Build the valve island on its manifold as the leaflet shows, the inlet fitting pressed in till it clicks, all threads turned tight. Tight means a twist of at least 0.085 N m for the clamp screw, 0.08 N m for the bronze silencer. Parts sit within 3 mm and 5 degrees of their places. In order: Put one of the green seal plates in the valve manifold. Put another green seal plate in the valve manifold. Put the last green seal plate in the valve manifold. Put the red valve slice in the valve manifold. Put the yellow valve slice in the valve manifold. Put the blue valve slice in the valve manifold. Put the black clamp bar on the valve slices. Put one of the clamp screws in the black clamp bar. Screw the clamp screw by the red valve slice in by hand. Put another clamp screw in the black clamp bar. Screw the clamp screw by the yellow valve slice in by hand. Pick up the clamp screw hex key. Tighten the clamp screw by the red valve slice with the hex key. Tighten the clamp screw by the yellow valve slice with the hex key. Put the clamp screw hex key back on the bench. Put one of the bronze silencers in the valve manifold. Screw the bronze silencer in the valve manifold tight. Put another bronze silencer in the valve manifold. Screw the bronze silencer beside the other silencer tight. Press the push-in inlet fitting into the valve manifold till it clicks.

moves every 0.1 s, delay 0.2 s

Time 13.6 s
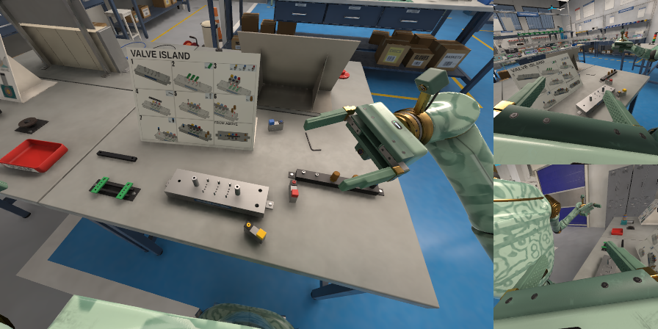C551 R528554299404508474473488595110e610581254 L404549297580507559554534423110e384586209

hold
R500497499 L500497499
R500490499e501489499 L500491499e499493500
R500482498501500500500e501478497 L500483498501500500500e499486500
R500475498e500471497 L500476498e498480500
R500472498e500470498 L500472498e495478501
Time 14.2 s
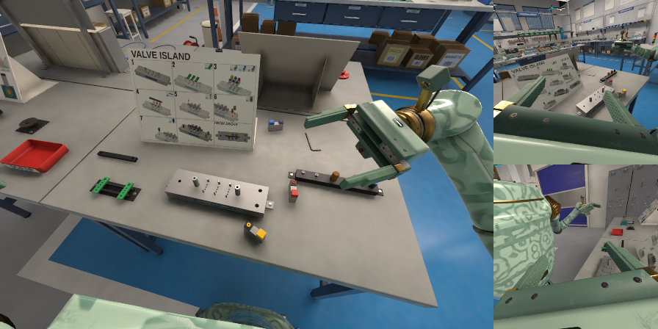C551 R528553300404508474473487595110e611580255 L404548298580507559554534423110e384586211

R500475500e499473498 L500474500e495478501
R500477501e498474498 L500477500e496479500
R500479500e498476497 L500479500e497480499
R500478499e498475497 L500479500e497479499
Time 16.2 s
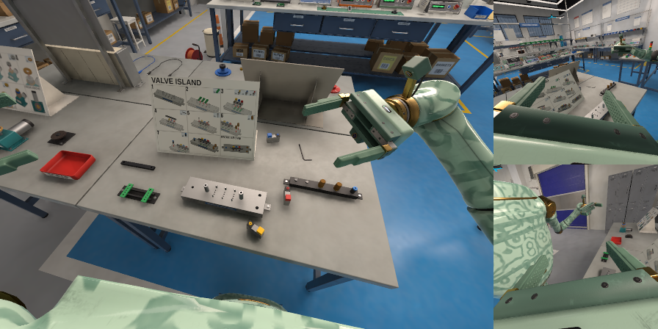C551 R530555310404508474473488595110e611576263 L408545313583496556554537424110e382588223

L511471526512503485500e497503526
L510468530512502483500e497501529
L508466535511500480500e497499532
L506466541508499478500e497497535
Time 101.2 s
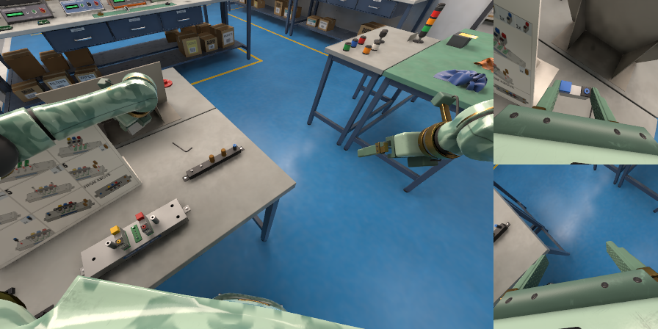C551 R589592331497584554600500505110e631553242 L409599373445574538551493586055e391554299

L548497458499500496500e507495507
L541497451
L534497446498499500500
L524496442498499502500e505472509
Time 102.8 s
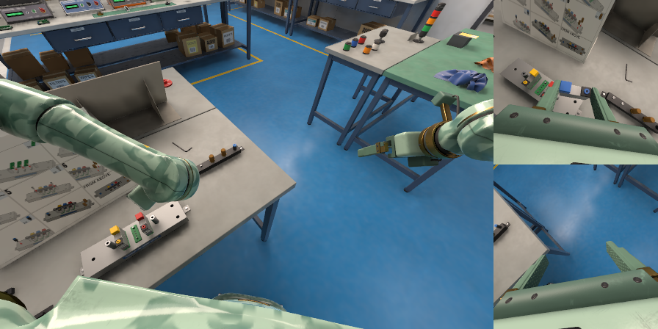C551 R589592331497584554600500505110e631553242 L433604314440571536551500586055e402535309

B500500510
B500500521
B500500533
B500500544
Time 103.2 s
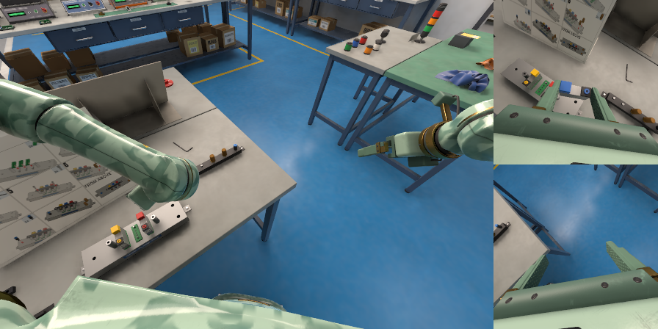C551 R589592331497584554600500505110e631553243 L433604314440571536551500586055e401535308

B501500554
B501500562
B500500569
B500500575
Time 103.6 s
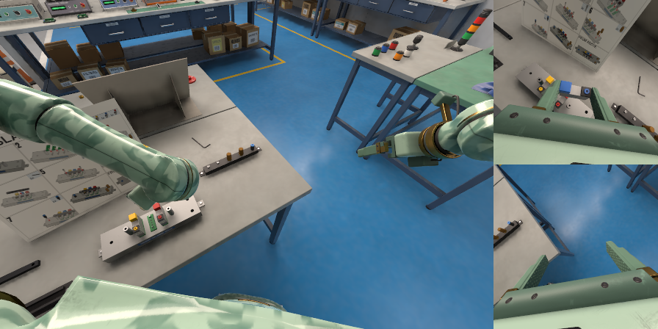C551 R589592331497584554600500505110e631553245 L433604314440571536551499586055e400535306

B500499580
B500499581
B500500582
B501500580
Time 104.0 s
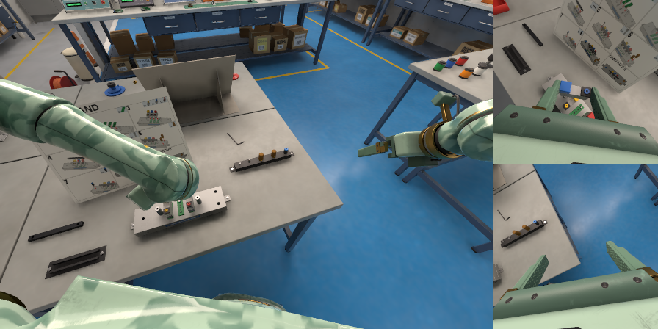C551 R589592331497584554600500505110e631553246 L433604314440571536551499586055e399535306

B500500578
B500500573
B500500565
B500500559
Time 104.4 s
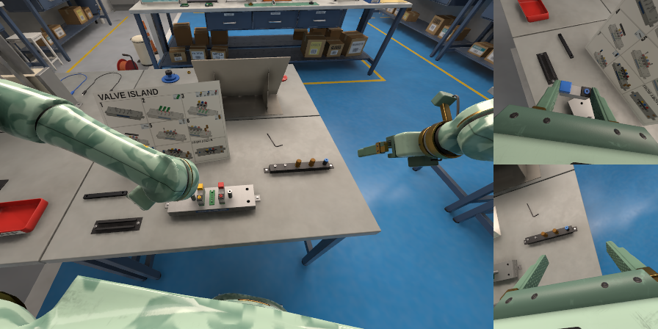C551 R589592331497584554600500505110e631553245 L433604314440571536551500586055e400535306

B500500549
B501500539
B501500527
B500500515
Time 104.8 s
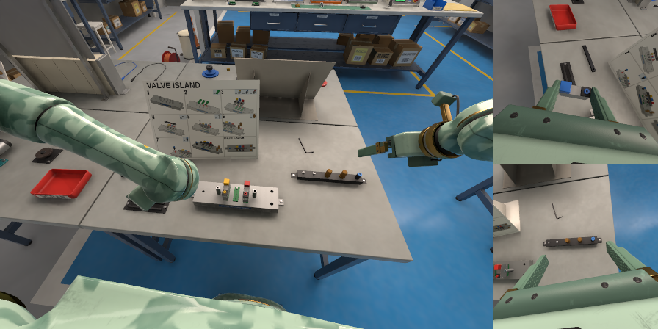C551 R589592331497584554600500505110e631553244 L433604314440571536551499586055e401535308

hold
hold
hold
hold
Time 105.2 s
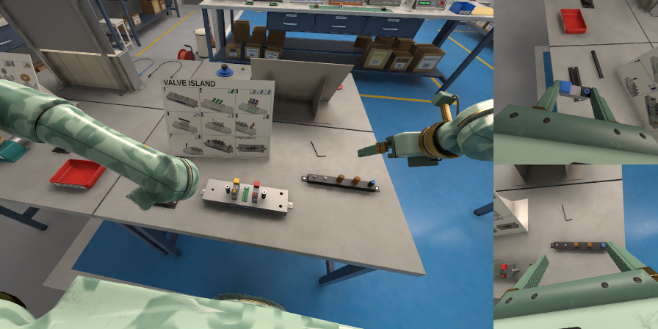C551 R589592331497584554600500505110e631553242 L433604314440571536551499586055e402535309

hold
hold
L508505496499489494500
L517512492499477488500
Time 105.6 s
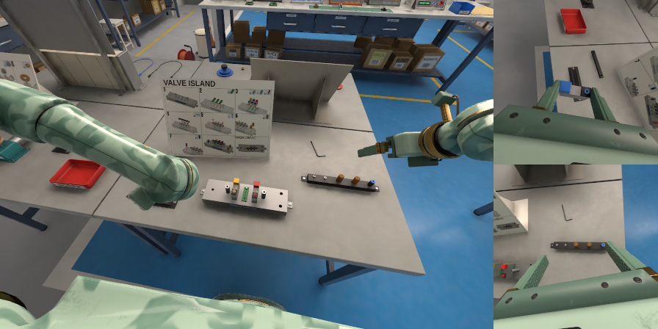C551 R589592331497584554600500505110e631553242 L433605314440572535550499587055e402535309

L524516490500469484500
L527516490501467483500
L529517489503465483500e501513501
L529516491505464483500e500515499
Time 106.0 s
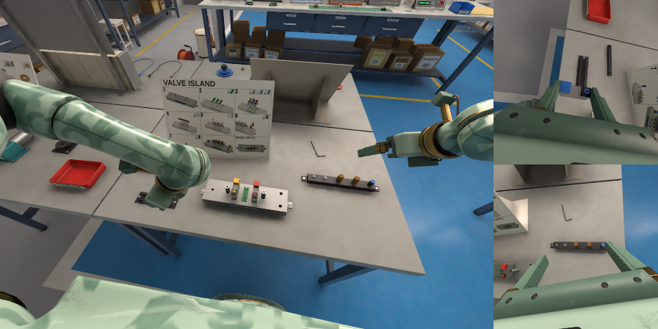C551 R589592331497584554600500505110e631553242 L441610310445583512513494599055e405537310

L529515492505464485500e500513499
L530513494505463487500e502511500
L530511495504462489500
L531509496502461490500
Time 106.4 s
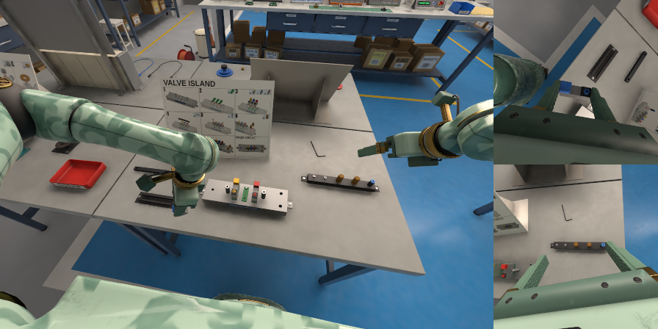C551 R589592331497584554600500505110e631553242 L453617307462592494460490591055e406542310

L531507497500461491500
L531505499499462491500
L531503500497461491500
L531502502496461491500
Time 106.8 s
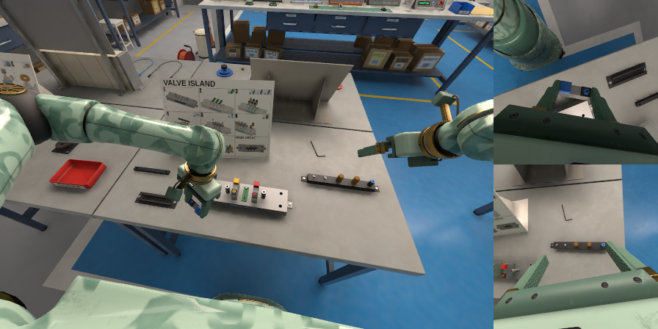C551 R589592331497584554600500505110e631553242 L466620306481596479417497556055e408545311

L530501505496461492500
L528501507496461493500
L525500509494461494500
L524499512493461494500
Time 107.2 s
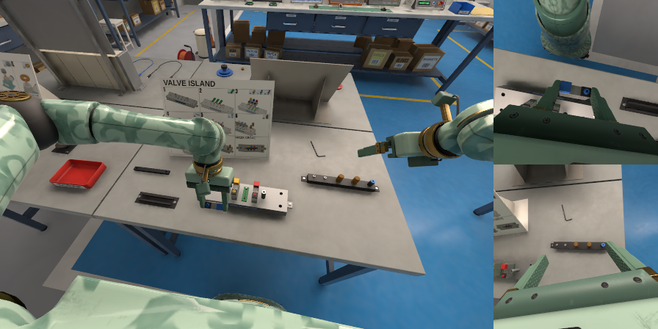C551 R589592331497584554600500505110e631553242 L479621308506595469400508504055e408548310

L522499514492462495500
L520499516490462496500
L518498518488462495500
L517498520487462493500
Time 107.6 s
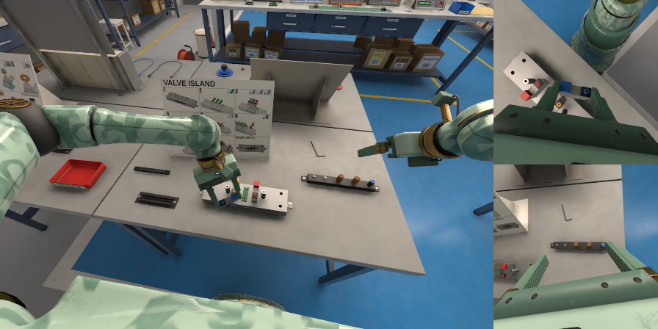C551 R589592331497584554600500505110e631553242 L489621314533589468417510445055e406551309

L516498521487463491500
L515498522488464490500
L515502523489464489500
L514507523491466488500
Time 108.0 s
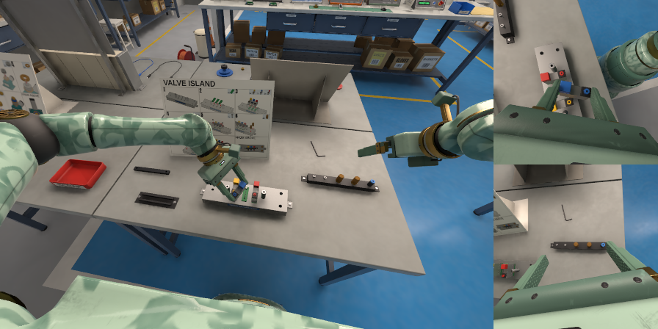C551 R589592331497584554600500505110e631553242 L496620323558578476457504410055e403555306

L508514515495478492500
L503518506498491496500
L501513501
hold
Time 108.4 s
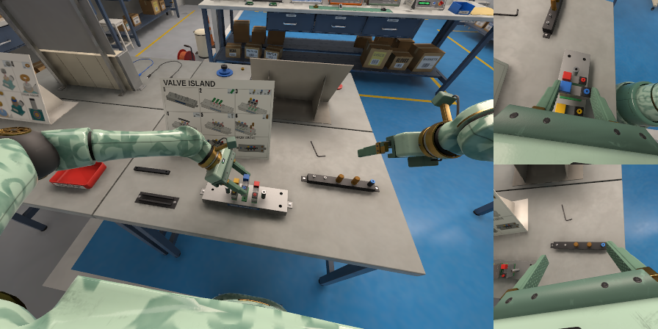C551 R589592331497584554600500505110e631553242 L499626328570570487482499402055e401561303

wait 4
L499500499
hold
hold
hold
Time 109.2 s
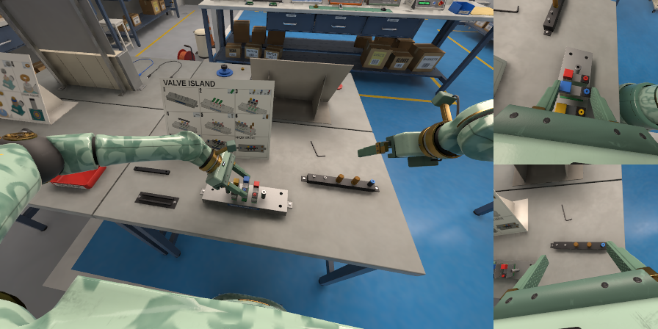C551 R589592331497584554600500505110e631553242 L499627328570570487482500402055e401562303

L500503499501499501500
L500508499
L500511500
L500511500
L500507500
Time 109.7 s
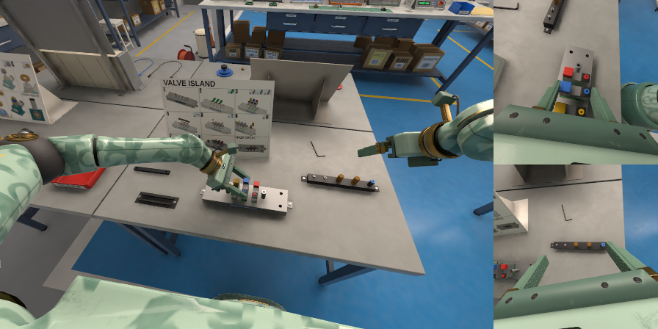C551 R589592331497584554600500505110e631553242 L499630328570571488483500401055e402563303

hold
hold
hold
L499499500500500501510
L499499500500500500509
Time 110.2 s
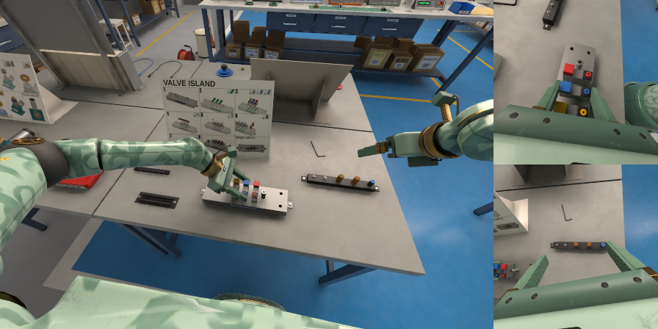C551 R589592331497584554600500505110e631553242 L499632328570571488483500401055e402565303

hold
L500500499500500500500
L500491499
L500476500
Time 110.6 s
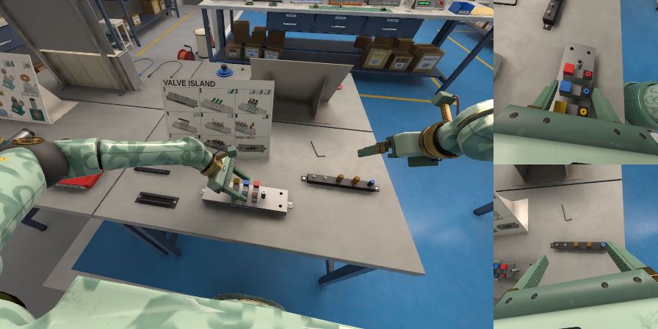C551 R589592331497584554600500505110e631553242 L499631328569571488483500401064e402564303

L498462500501503501500
L495454500502507503500
L487460501506516507472
L479474503511526512500
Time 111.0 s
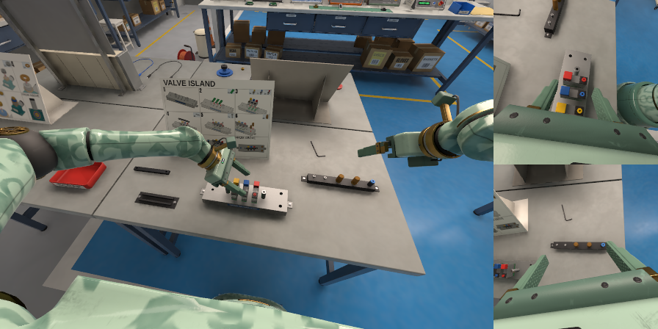C551 R589592331497584554600500505110e631553242 L498618328568573487479502402064e400557304

L473489505515533513500
L471497506517536512500
L470501507517537510500
L469502508517537508500
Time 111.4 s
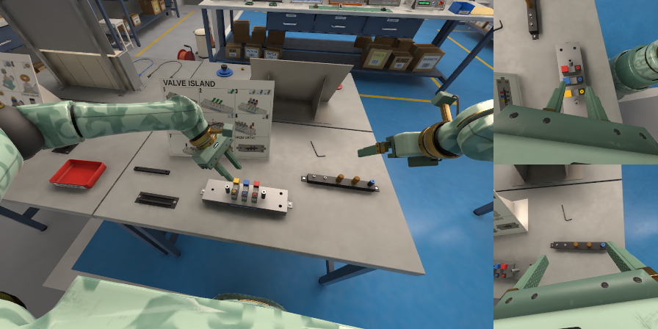C551 R589592331497584554600500505110e631553242 L488611330547586479440514421036e401548307

L468501509515538507500
L467501510513540507500
L466501511511541507500
L464501512509541508500
